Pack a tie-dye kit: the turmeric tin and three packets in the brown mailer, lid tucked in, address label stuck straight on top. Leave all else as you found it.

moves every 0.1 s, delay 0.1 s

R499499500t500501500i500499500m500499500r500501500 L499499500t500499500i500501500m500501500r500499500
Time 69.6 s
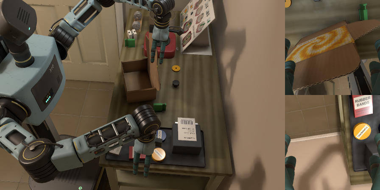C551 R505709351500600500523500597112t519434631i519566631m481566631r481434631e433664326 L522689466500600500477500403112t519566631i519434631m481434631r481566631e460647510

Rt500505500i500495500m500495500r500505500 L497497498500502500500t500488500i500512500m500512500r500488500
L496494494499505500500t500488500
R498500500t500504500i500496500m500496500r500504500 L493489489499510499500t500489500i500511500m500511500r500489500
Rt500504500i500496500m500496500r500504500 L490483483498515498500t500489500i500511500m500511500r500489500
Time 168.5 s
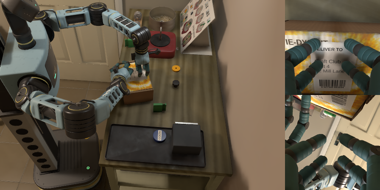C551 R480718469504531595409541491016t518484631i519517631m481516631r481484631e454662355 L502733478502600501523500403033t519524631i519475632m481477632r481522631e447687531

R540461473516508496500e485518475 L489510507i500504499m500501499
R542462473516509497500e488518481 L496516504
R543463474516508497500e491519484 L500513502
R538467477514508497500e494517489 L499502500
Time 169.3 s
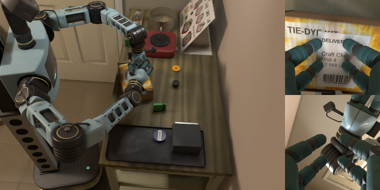C551 R504695455521500598413545519016t518484631i519517631m481516631r481484631e447672343 L498734479502600501529500404027t519522631i519478631m481478631r481522631e445688535

L492509479
L497515490
L500513498
L499502501
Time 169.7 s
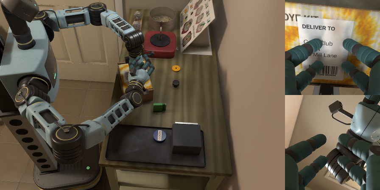C551 R504694454522498598413545520016t518484631i519516631m481516631r481484631e447672342 L495735472502600501527500404027t519522631i519478631m481478631r481522631e447688531

L498494501
R500500501 L490489500500502501500
L477488499500505500500
L472496499500506500500
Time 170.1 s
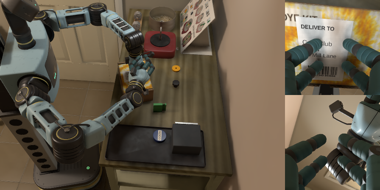C551 R505694454522498598413545520016t518484631i519516631m481516631r481484631e447673343 L495734472502600501526500404027t519522631i519478631m481478631r481522631e447688532

L479509501
L490515501
L498513501
L499503501
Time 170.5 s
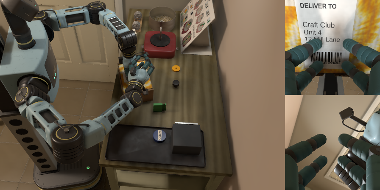C551 R504694454522498598413545520016t518484631i519516631m481516631r481484631e447672343 L488735471503600501521500402027t519522631i519478631m481478631r481522631e445689535

L498493501
L493489505500501501500
L485488512500503500500
L482497514500503500500
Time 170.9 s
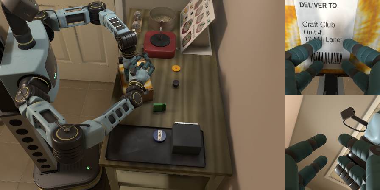C551 R505694454522498598413545520016t518484631i519516631m481516631r481484631e447672343 L488734472502600501521500402027t519522631i519478631m481478631r481522631e445688535

L487509512
L494515506
L499512502
L500501501
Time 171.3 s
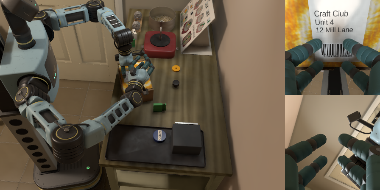C551 R504694454522498598413545520016t518484631i519516631m481516631r481484631e447672343 L484735475503600500519500402027t519522631i519478631m481478631r481522631e443689540

L499489501
L498474505
L497457512
L495451523e491471515
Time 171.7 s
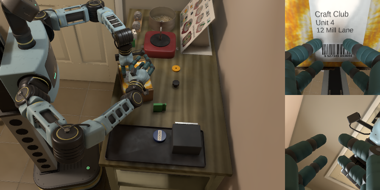C551 R505694454522498598413545520016t518484631i519516631m481516631r481484631e447672343 L484732476502600501519500402027t519522631i519478631m481478631r481522631e443688540

L493454536e485470523
L493461547e477472532
L494467555e473477534
L494471557e472482532
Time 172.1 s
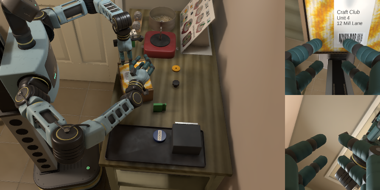C551 R504694454522498598413545520016t518484631i519516631m481516631r481484631e447673342 L482718485503600500519500402027t519522631i519478631m481478631r481522631e439679547

L494473557e470483530
L494476549e473485524
L495481539e479488517
L496488525
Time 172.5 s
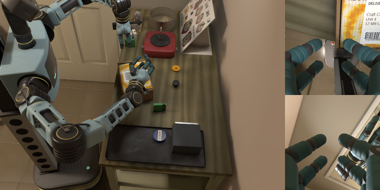C551 R504694454522498598413545520016t518484631i519516631m481516631r481484631e447673343 L481708504503600500519500402027t519522631i519478631m481478631r481522631e429673558

L498493513
hold
L499499502
hold
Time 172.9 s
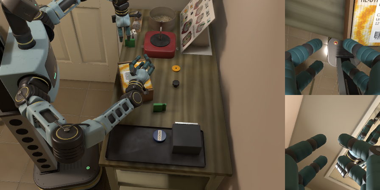C551 R504694454522498598413545520016t518484631i519516631m481516631r481484631e447673343 L480705510502600500518500402027t519522631i519478631m481478631r481522631e425671560

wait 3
R498499500
hold
hold
R498499500
hold
hold
R502499491500503500500t500488500i500512500m500512500r500488500 Lt500512500i500488500m500488500r500512500
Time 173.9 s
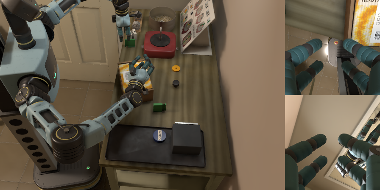C551 R504694454522498598413545520016t518484631i519516631m481516631r481484631e447673342 L480705510502600500519500402027t519522631i519478631m481478631r481522631e425671560

R506499481500505500500t500483500i500517500m500518500r500483500 Lt500516500i500484500m500484500r500516500
R511499467500509500500m500515500
R515500456500511500500 Lr500508500
R518500449500513500500e471514478
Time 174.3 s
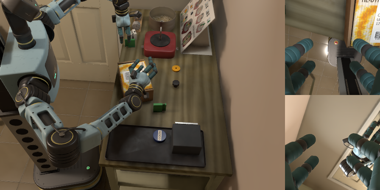C551 R507694447528498596415545526046t518468631i519531632m481531631r481469631e443673340 L480705510502600500519500402056t519536631i519464631m481464631r481536631e425671560

R519499446500514500500e470517479 Lt500501500
R519499447500514500500e470517481 Li500499500
R518499450500514500500e474518485
R515499459500511500500
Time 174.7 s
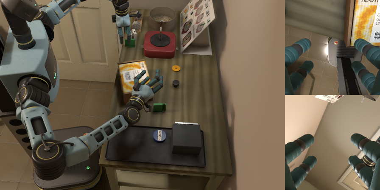C551 R514694429543498590420545539049t518467631i519533631m481533631r481467631e433678332 L480705510502600500519500402059t519538631i519463631m481463631r481538631e425671560

R511500470500508500500
R506499483500505499500
hold
hold
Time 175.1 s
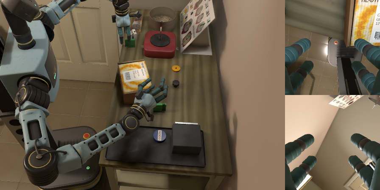C551 R518694420551498586423545546049t518467631i519533631m481533631r481467631e428683329 L480705510502600500519500402059t519538631i519462631m481463631r481538631e425671560

hold
R498499500
hold
hold
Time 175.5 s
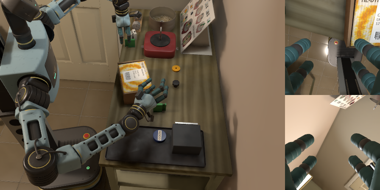C551 R518694419551498586424545546049t518467631i519533631m481533631r481467631e427683329 L480705510502600501519500402059t519538631i519462631m481463631r481538631e425671560

hold
hold
hold
hold
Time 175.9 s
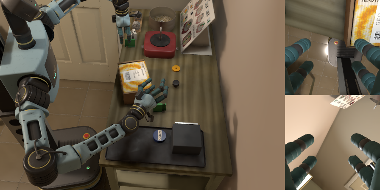C551 R518694419551498586424546546049t518467631i519533631m481533631r481467631e427683329 L480705510502600501519500402059t519538631i519462631m481463631r481538631e425671560

done
